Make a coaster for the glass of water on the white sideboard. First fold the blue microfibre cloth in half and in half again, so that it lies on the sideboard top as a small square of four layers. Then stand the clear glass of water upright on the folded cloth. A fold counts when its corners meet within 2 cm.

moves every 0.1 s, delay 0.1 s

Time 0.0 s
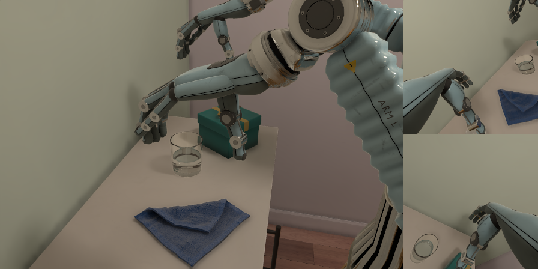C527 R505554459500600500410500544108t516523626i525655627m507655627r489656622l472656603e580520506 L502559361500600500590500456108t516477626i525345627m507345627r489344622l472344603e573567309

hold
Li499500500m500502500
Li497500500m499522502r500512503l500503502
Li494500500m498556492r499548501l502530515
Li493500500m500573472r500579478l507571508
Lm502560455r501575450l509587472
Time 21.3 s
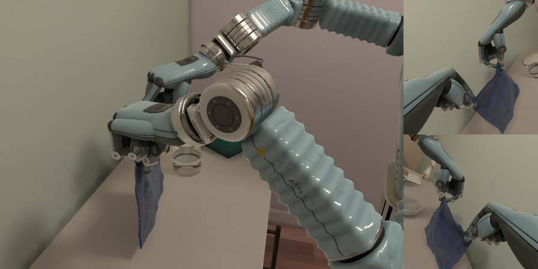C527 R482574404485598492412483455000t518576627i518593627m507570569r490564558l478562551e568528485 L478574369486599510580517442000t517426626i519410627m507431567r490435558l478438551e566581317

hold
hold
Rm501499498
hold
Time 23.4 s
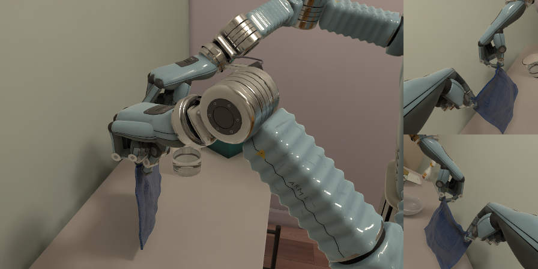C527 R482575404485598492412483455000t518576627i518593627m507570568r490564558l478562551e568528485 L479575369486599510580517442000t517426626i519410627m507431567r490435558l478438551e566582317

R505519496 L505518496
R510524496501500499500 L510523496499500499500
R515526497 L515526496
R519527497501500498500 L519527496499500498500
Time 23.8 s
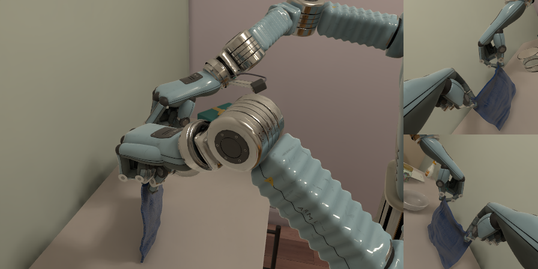C527 R486585402486599493412484455000t518576627i518593627m507570568r490564558l478562551e567534486 L483585367487599509580516442000t517426626i519410627m507431567r490435558l478438551e573589317

R521528497501500498500 L521528497498500498500
R522528497501500498500 L522528498498500498500
R523526497501500498500 L523526498499500498500
R524524497 L524524497
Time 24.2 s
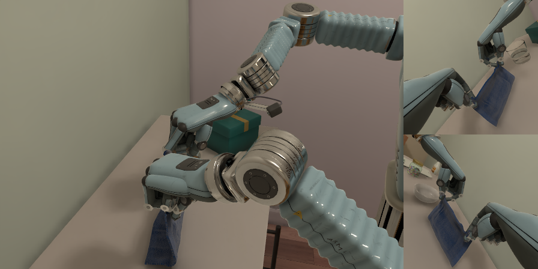C527 R496597401488599494411487455000t518576627i518593627m507570568r490564558l478562551e567541488 L492597366489599507580513442000t517426626i519410626m507431567r490435558l478438551e585596317

R524522498 L524522497
R523521498 L523520498
R521519498 L521519498
R516514498 L515514498
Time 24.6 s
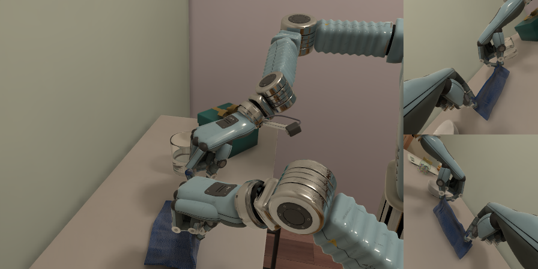C527 R505606400488599494411487455000t518576627i518593627m507570568r490564558l478562551e567547490 L501606365490599507580513442000t517426626i519410626m507431567r490435558l478438551e595600317

R510508499 L510508499
R505504499 L505504500
hold
hold
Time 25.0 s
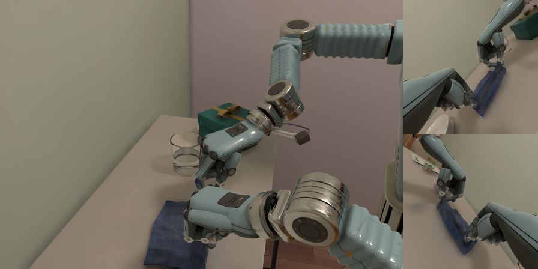C527 R509609399489599494411487455000t518576627i518593627m507570568r490564558l478562551e567551491 L505609364490599507580513442000t517426626i519410626m507431567r490435558l478438551e601603318

hold
R500499501
hold
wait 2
R495499501500500498500 L495498501499500498500
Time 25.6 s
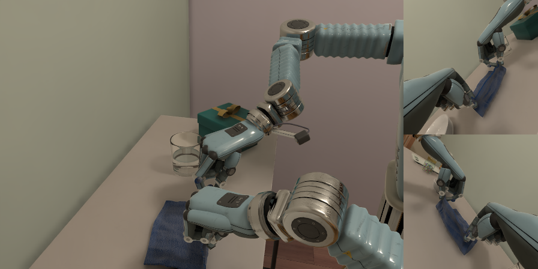C527 R508609400489599494411488455000t518576627i518593627m507570568r490564558l478562551e567551491 L505609364490599507580512442000t517426626i519410626m507431567r490435558l478438551e601602318

R489498502500500495500 L489497502499500495500
R480498503499500492500 L480498503499500493500
R474499504499500491500 L473500503499500491500
R472504505499500491500 L470504503499500490500
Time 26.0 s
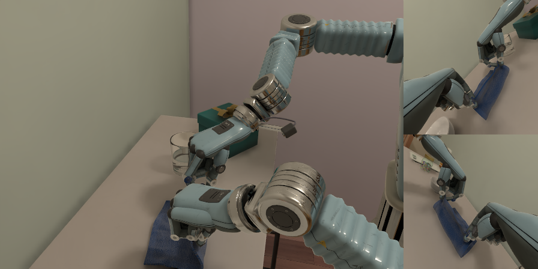C527 R502609400498600494411495455000t518576627i518593627m507570568r490564558l478562551e567547489 L499609365499600506581505442000t517426626i519410626m507431567r490435558l478438551e593599317

R473508505499500491500 L473508503499500491500
R480507504499500494500 L480507502499500495500
R488505502499500497500 L487505501499500497500
R495503502 L495503501
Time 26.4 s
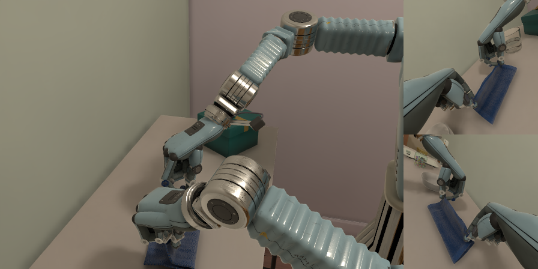C527 R492612402510599492411505455000t518576627i518593626m507570568r490564558l478562551e565545482 L488612366511599505581494441000t517426626i519410626m507431567r490435558l478438551e576593318

hold
hold
hold
R496503501 L495502501
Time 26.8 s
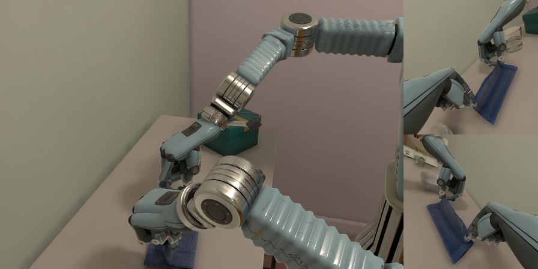C527 R492612402510599492411505455000t518576627i518593626m507570568r490564558l478562551e565545481 L488612366511599505581494441000t517426626i519410626m507431567r490435558l478438551e576593318

R492506502 L490505502
R487510503 L485509503
R485513503 L482512503
R486514502 L484514502
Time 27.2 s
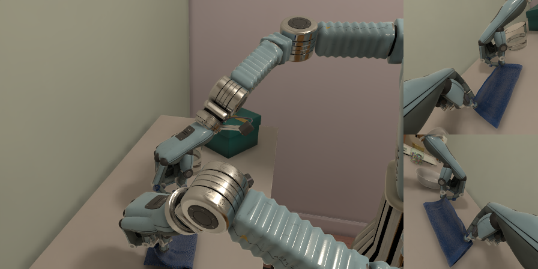C527 R487616403510599492411505455000t518576627i518593626m507570568r490564558l478562551e564548479 L483615367511599505581493441000t517426626i519410626m507431567r490435558l478438551e573593320

R489513502 L488513501
R493509501 L492510501
R496505501i504482493m500499498 L495507501t501484493i504518493
R498503501t499510497i502491497m500498501r500500502l501500502 L498503501t500490498i501508497m500501502r500500502l501500502
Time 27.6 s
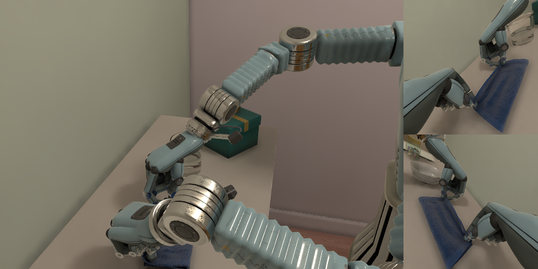C527 R483621403510599492411505455000t518576627i518593626m507570568r490564558l478562551e564553475 L477621367511599505581494441000t517426626i519410626m507431567r490435558l478438551e570594323

R498501500t498497500i499509500m500499504r500499509l501499503 L499500501t500501501i499489500m500503507r500501505l501501504
R498499499t498487501i498521501m500499510r500499508l502499510 L498499502t500510501i498476501m500500512r501503510l502503508
R497498498t499491500i498522500m500499507r500500510l501499506 L498498502t500509500i498475500m500500507r500501511l502501509
R496498498t499488500i499516500 L497497503t499511500m500499504l501500506
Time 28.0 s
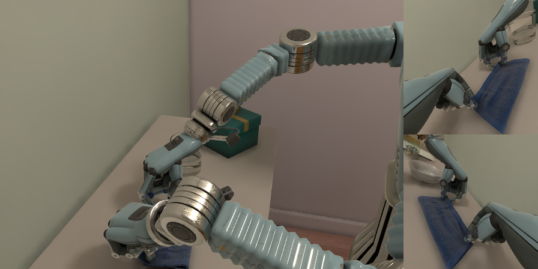C527 R481621403510599492411505455006t516567628i516611627m507569576r490563567l479561559e564554473 L476621368511599505581494441005t517433627i517390628m507432577r491438567l479440559e568595324

R497497498t500494500i500505500m500500505r500499504l501500502 L497497503t499504500i499495500m500499505l501499503
R498495499t500497500r500500502l501500502 L498495502501502501500t500502500m500500505r500500502l501500502
R501493500500501500500t500501498l501500502 L501491501501505501500t500500499
R504489502t500503498i500499500l501500502 L503486499501510502500t500498498
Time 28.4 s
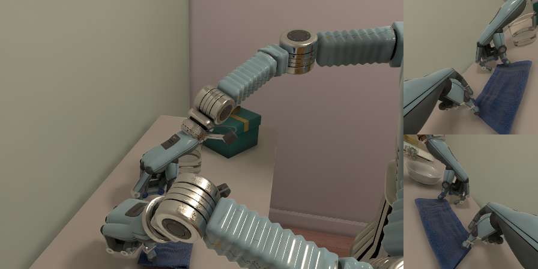C527 R481619402510599492410505456016t517560628i516616627m507570581r490563571l479561561e564553472 L475619369511599505579495438016t517440628i516385627m507430581r491437571l480440563e567594324

R506485504501502501500 L505483498502514503500t499498499
R510482507501503501500 L506485497502517503500
R516483509501503501500 L507489496502518503500
R522485513502504502500 L508494496502517503500
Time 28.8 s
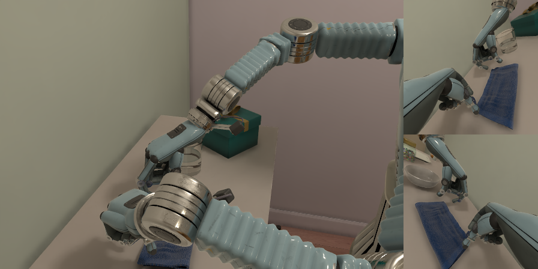C527 R484613405508599493409504459015t517561627i516615627m507570581r491563572l480561562e564548476 L477613367507600506564500423015t517439627i516385627m507430581r491437572l480440563e565591323

R527487516502504501500 L509499496502517503500
R531489518502504501500 L510500496502518503500
R532490520502505501500 L510500495502518502500
R533490520502505501500 L509500495502518502500
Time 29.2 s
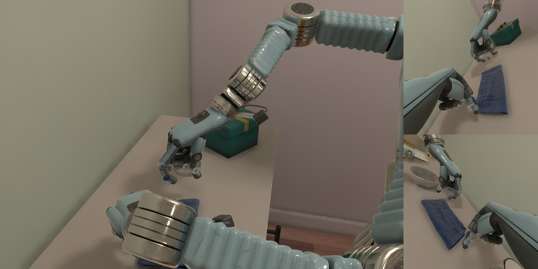C527 R497607413504600496406502466015t517561627i516615627m507570581r491563572l480561562e568539491 L481613365504600508538506408015t517439627i516385627m507430582r491437572l480440563e561589325

R533491520502504501500 L509501496502518503500
R533492520502504501500 L509501496502517503500
R532491519502504501500 L509501495502517503500
R529492517502504500500 L509500495502517503500
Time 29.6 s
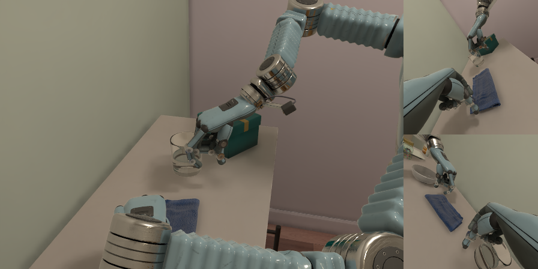C527 R509604421501600497404500472015t517561627i516615627m507570581r491563572l480561562e572536500 L485613364502599510515510402015t517439627i516385627m507430582r491437572l480440563e557587327

R524493515502504500500 L508500496501515502500
R517496511 L506501497500511501500
R511498506501501500500 L504500498500507501500
R506499503 L502500499500504501500
